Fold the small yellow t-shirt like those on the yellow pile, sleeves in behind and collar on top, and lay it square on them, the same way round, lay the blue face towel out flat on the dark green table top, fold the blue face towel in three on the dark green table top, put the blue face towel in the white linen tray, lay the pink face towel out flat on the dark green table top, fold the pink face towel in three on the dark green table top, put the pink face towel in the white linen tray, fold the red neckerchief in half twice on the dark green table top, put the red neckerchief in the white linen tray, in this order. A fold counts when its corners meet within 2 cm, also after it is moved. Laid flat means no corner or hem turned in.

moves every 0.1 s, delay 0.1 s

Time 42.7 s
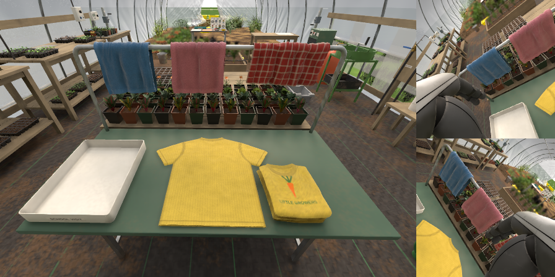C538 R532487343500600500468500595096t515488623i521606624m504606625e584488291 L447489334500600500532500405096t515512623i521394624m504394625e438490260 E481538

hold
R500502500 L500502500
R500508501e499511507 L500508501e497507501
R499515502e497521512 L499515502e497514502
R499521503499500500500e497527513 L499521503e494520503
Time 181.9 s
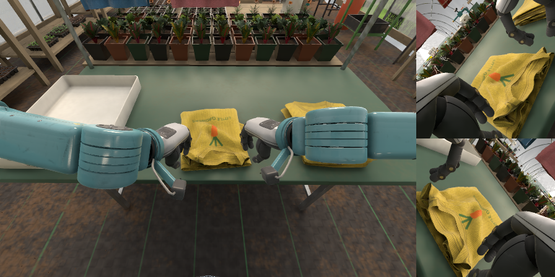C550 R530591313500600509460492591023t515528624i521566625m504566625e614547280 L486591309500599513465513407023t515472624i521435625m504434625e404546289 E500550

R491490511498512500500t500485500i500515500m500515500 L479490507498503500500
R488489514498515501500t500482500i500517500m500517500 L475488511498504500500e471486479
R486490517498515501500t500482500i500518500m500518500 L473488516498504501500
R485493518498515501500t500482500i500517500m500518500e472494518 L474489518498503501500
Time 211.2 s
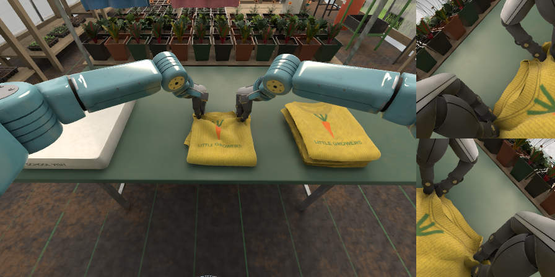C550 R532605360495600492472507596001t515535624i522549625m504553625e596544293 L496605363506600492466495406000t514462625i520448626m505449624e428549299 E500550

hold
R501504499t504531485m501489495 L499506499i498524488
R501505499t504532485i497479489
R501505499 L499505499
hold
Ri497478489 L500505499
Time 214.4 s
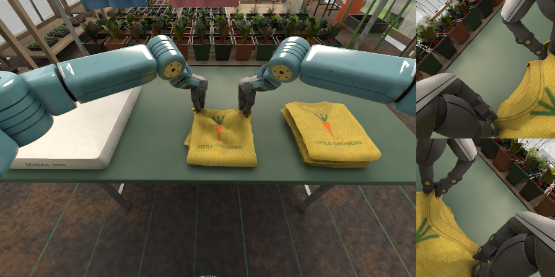C550 R532595358495600491472507596000t515536624i522549625m505552625e598540292 L496596361506599492466494406000t515461625i522448626m505448624e426545298 E500550

hold
hold
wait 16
R500502501501500500500 L500501501
R500504503502501500500 L500503502502500500500
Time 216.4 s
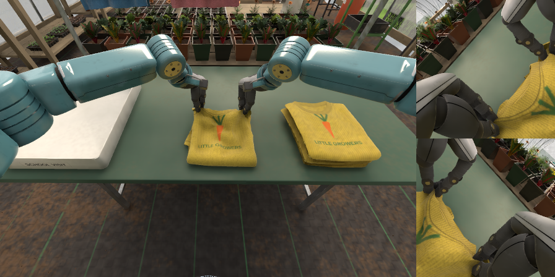C550 R532595358495600491472507596000t515537624i522549625m505551625e598540292 L496595361506599492466494406000t515461625i522448626m505448624e426545298 E500550

R501506504504501500500 L500506503504500500500
R501508504505500500500 L499508503504500500500
R501509504504500501500 L499509503504500500500
R501509504504500501500 L499509503504500500500
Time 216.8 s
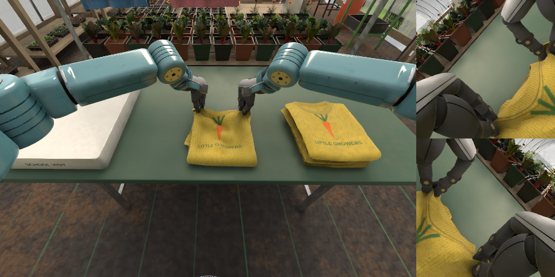C550 R532598360495600496472502596000t515537624i521549625m505551625e598542292 L496598363506600496466498406000t515461625i522448626m505448624e426546298 E500550

R501509503 L499509503
R501509502 L500508502
R501507502 L500507501
R501505501 L500505501
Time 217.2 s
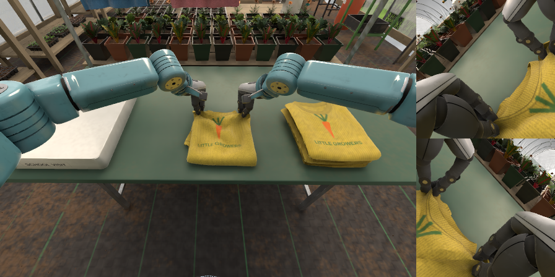C550 R532602361494600500472499596000t515537624i521549625m505551625e598544292 L496601364506600499466501406000t515461625i522448626m505448624e425549298 E500550

L500503501
hold
hold
hold
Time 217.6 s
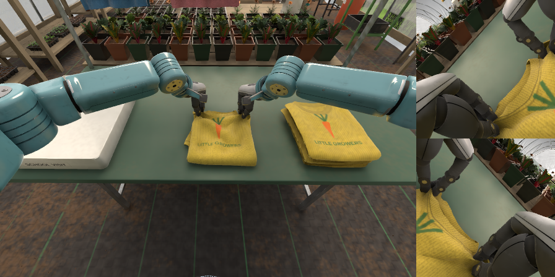C550 R533603361495600500472499596000t515537624i521549625m505551625e598545292 L496603364506600499466501406000t515461625i522448626m505448624e426549298 E500550

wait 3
R500500502500501500500t504529487i497481490m500491495 L500500502t504467485i497521490m500508496
R500500504t502515494i499495497m499500498 L499500503501500501500t502484493i499508496m499499499
R500499505t501496500i500512500m499513500 L500499505t500506498i499491499m499487500
R500498506t500487501i500519500 L500497506t500515499i499484500m500484500
R500495506t501484501i499519499m500516500 L500495506t500518500i499481500m500484501
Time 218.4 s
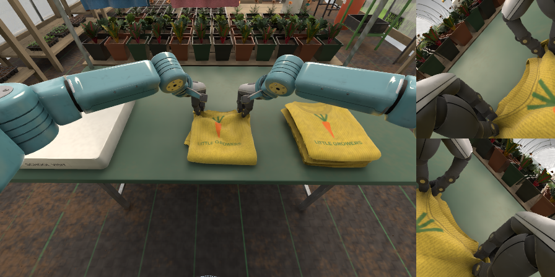C550 R533603363495600500473499596001t515538623i522553626m504556624e598545292 L496602365505600500466502406000t515460624i522446626m504444624e427549298 E500550

R500494504t500488501i499512500m500509501e498493502 L499494504i500488500m500492501
R501493503t500496500i500504500 L499493503t500504500i500497499
R501492502m500500501 L499493502i500501500e500493501
R501493501t500501500i500499500 L499492502m500501500
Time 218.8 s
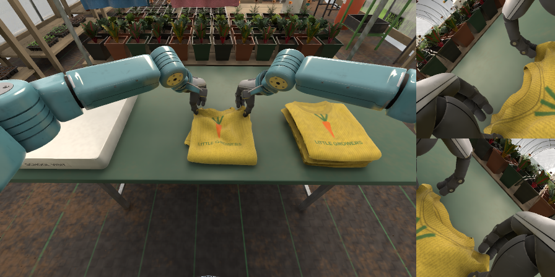C550 R533600365495600500473499596032t515523624i521570625m504570625e597543293 L495600367505600500466502406032t515477624i521429625m504430625e427548298 E500550

R502492501m500499500 L498492501
R502492502 L498493501
R502492502 L499493501
R501493501 L499493501
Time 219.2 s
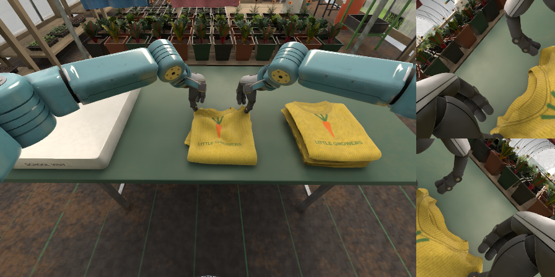C550 R533597365495600500473499596030t515524624i521570625m504569626e597541293 L495597368505600500466502406030t515476624i521430626m504431625e427545299 E500550

R501494500 L498493501
R501495500 L499495501
R501497501 L500497500
hold
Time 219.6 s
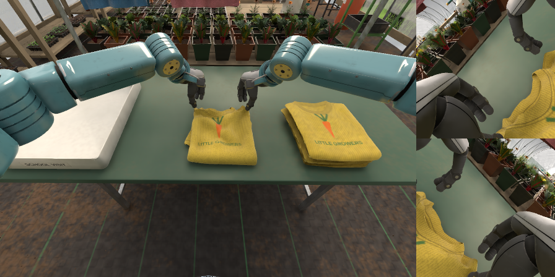C550 R534594365495600500473499596030t515524624i521570625m504569626e597540293 L494594368505600500466502406030t515476624i521430626m504431625e427544299 E500550

R500499500
hold
hold
R501499500500496500500t500497500i500503500m500503500 L498498500500504500500t500503500i500497500m500497500
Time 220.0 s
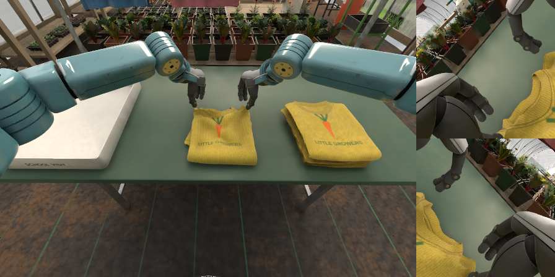C550 R534593366495600500473499596030t515524624i521570625m504569626e597540293 L494593368505600500466502406030t515476624i521430626m504431625e427544299 E500550

R503497499501492500500 L496496500501508499500
R506495499501488501500 L493495499501512499500
R507495498501484501500 L493495498501515499500
R508494499502483501500 L493495499501516498500
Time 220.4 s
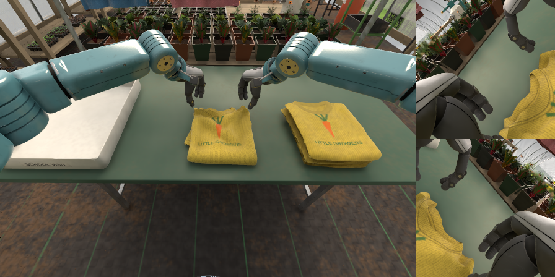C550 R535592365494600500463498593035t515521624i521572625m504572626e599540292 L493592368506600501456503410036t515479624i521428626m504428625e424544298 E500550

R507495499502483502500 L493495499501516498500
R507496498501483502500 L493495499501516499500
R506496498501483501500 L493496499501516499500
R505497498501483501500 L494497498501517498500
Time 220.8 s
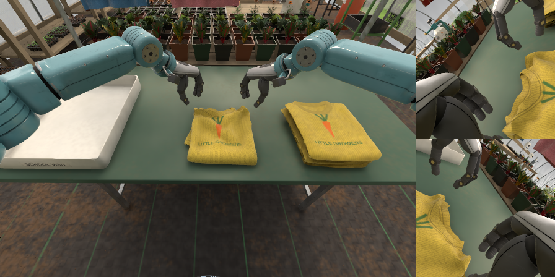C550 R538590365492600501441494581036t515521624i521572625m504572626e603542290 L490590367508600501436506423036t515479624i521427626m504428625e420546297 E500550

R505498499501483501500 L495498498501517498500
R505499498502483502500 L496499498502516498500
R504500498502483502500e498505500 L496500498502516498500
R504501498503484503500e497506502 L496500498502516497500
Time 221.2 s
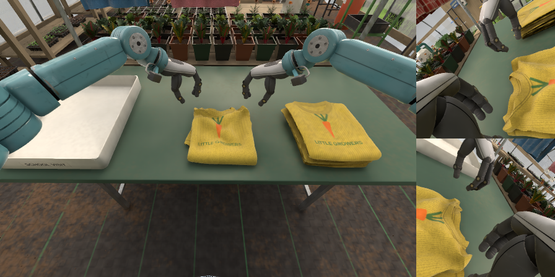C550 R540589364489599500423491563036t515521624i521572625m504572626e603545289 L488589367511599500420509441036t515479624i521427626m504428625e420548296 E500550

R504501498503484503500e496507502 L496501498502516497500
R504502497503483503500 L496502498503516497500
R503501497503483504500 L497501498503516496500
R503502498502484504500 L497502497503516496500
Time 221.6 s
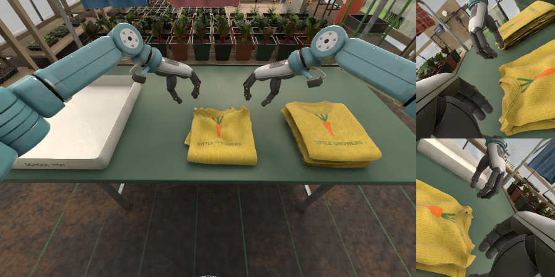C550 R542589363485599502411485542036t515521624i521572625m504572626e601548290 L486589366516599501409515462036t515479624i521427626m504428625e422551297 E500550

R503503498502484503500 L497503497503516496500
R502503498503484503500 L498503498502515497500
R501503498503486503500 L498503499502513497500
R501503498502489502500 L499502499502510498500
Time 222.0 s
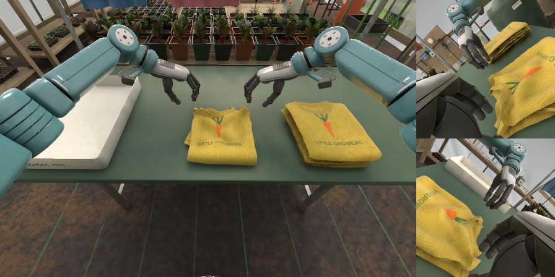C550 R543590362479598501404479519036t515521624i521572625m504572626e596550292 L485590365522598500403522485036t515479624i521427626m504428625e428552298 E500550

R501502498501493501500 L499502499502507499500
R500501499500496501500 L500501499501504500500
hold
hold
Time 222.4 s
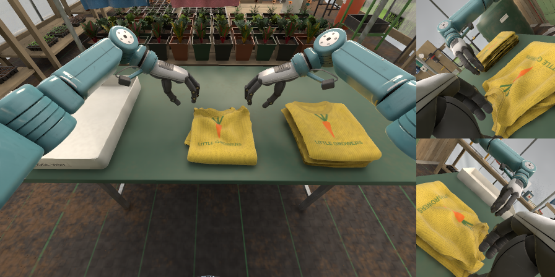C550 R543591361476597500403476507036t515521624i521572625m504572626e592551294 L485591364524597500403524497036t515479624i521427626m504428625e432551299 E500550

hold
hold
R499500500 L499500499
R498500499 L497500499 B501498500
R497500498 L496500498 B502496500
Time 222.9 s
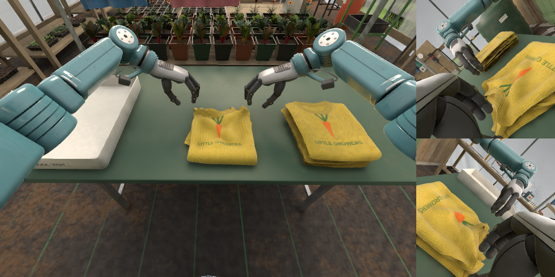C550 R543591361476597500403476507036t515521624i521572625m504572626e592551294 L485591364524597500403524497036t515479624i521427626m504428625e432551299 E500550

R496501498 L496500498 B503495500
R494500497 L494500497 B503494500
R492500496 L492500496 B504493500
R492500495 L491500495e486500497 B504492500
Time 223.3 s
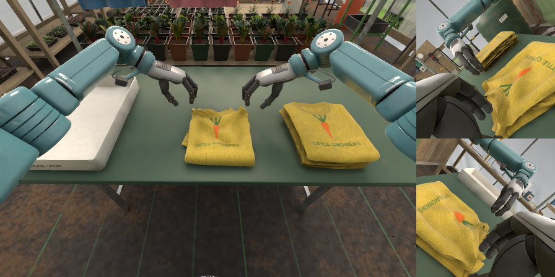C550 R541591360476597500403476507036t515521624i521572625m504572626e592551294 L483591363524597500403524497036t515479624i521427626m504428625e429552298 E500550

R491500495 L491501495 B505491500
R490500494 L489500494 B506490500
R488500494 L488500494 B506489499
R487500494e503499499 L487500494 B506488499
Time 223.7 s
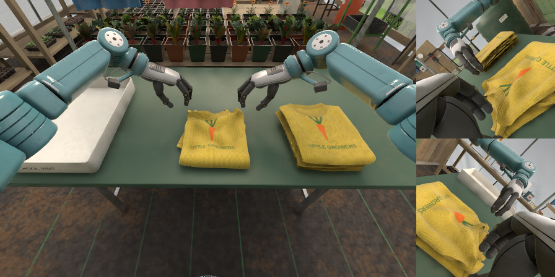C550 R537591358476597500403476507036t515521624i521572625m504572626e594552293 L479591361524597500403524497036t515479624i521427626m504428625e423553296 E500550

R487500493 L487500492 B507487500
R487500493 L486500492 B508487500
R486500493 L486501493 B508486500
R485500492 L485500492 B507486500
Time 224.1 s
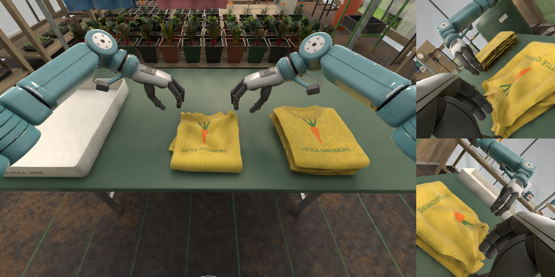C550 R531591355476597500403476507036t515521624i521572625m504572626e595552292 L473591358524597500403524497036t515479624i521427626m504428625e416554294 E500550

R485500491 L485499492 B507486500
R485500492 L485500492 B508486499
R485500493 L485501492 B508486499
R485501493 L486501492 B508486500
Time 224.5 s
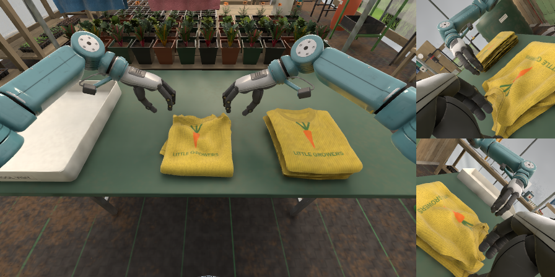C550 R525591352476597500403476507036t515521624i521572625m504572626e595553292 L466591354524597500403524497036t515479624i521427626m504428625e409556291 E500550

R485500491 L485499492 B507486500
R486500492 L486499492 B507487500
R487500493e499497501 L487500493 B507487500
R487500494 L487501493 B507488500
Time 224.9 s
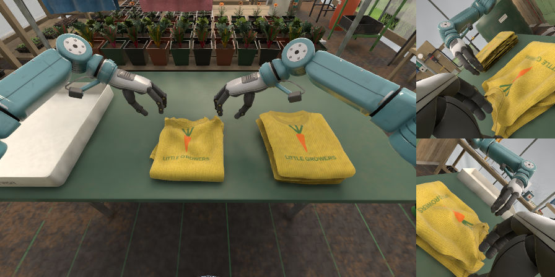C550 R518591348476597500403476507036t515521624i521572625m504572626e595554292 L460591351524597500403524497036t515479624i521427626m504428625e403556287 E500550

R489499494 L488500494 B506489499
R489500494 L489500494 B506490499
R490500494 L490500495e491497494 B505490500
R491500495 L491500495 B505491500
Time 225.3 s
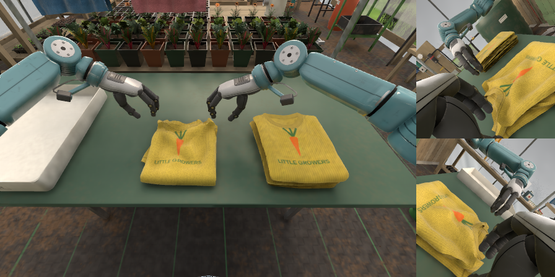C550 R513591346476597500403476507036t515521624i521572625m504572626e594553293 L455591348524597500403524497036t515479624i521427626m504428625e399557284 E500550

R492500496 L493499496 B504493500
R493500497 L494500497 B503494500
R495500497 L494501497 B502495500
R497499498 L496500498 B502497500
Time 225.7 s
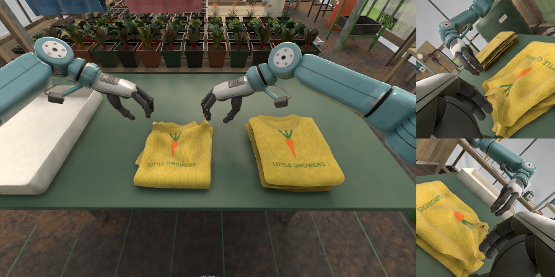C550 R510591344476597500403476507036t515521624i521572625m504572626e593553293 L452591346524597500403524497036t515479624i521427626m504428625e397556282 E500550

R498500499 L498500499 B502498500
hold
L500500499
hold
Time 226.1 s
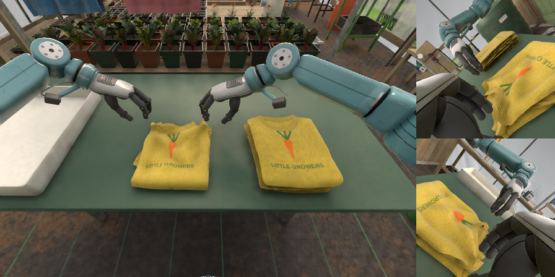C550 R509591343476597500403476507036t515521624i521572625m504572626e593553293 L451591346524597500403524497036t515479624i521427626m504428625e396556281 E500550

hold
R500500500
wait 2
R498502500 L504502500
R496504499500499499500 L508504500500501501500
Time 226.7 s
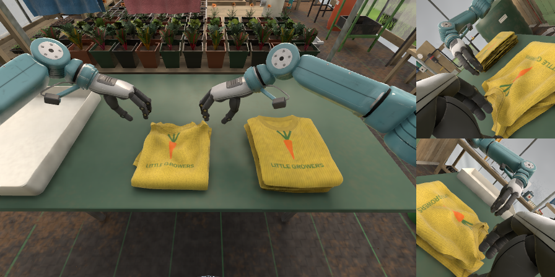C550 R509591343476597500403476507036t515521624i521572625m504572626e593553293 L451591346524597500403524497036t515479624i521427626m504428625e396556281 E500550

R493506499 L511506500501502501500
R492508499501499499500 L513508500501503501500
R492510499501498498500 L514510500501503501500
R492511499 L513511500501503501500
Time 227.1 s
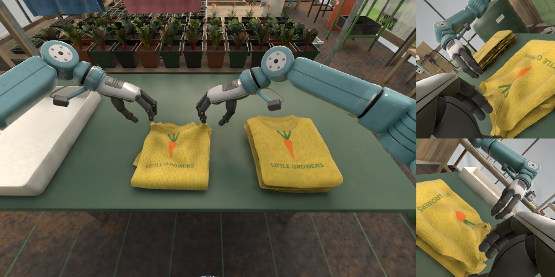C550 R506593343477597500403477506036t515521624i521572625m504572626e591554294 L455593345522597500403522500036t515479624i521427626m504428625e398557283 E500550

R493513500500499499500 L510513500500502501500
R494515500500499499500 L507515500500501501500
R496515500 L505515500
R497514499 L503514500
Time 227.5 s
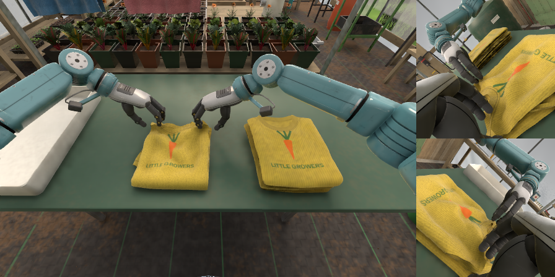C550 R503599343479598500402479504036t515521624i521572625m504572626e587556295 L459599345521598500402521503036t515479624i521427626m504428625e401560284 E500550

R498511500 L502511500
R499508500 L501508500
L500505500
R500501500
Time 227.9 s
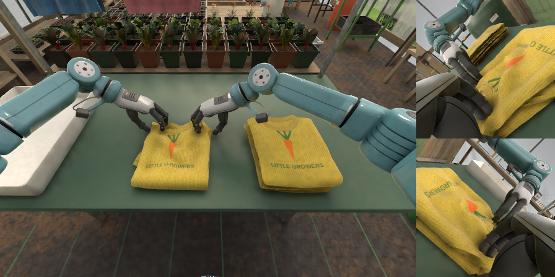C550 R502604342479598500402479503036t515521624i521572625m504572626e586559294 L460604345521598500402521503036t515479624i521427626m504428625e402562284 E500550

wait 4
Li500501499
hold
R500502500 L501502500
R499504500 L501503500
R499505500 L501503500
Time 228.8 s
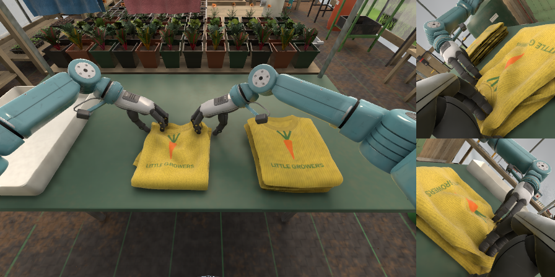C550 R502604342479598500402479503036t515521624i521572625m504572626e586559294 L460604346521598500402521503036t515479624i521428625m504428625e402562284 E500550

R499505500 L500504500
Rt500501500 Li500500501
Lt500500501
R499504500 Li500500501
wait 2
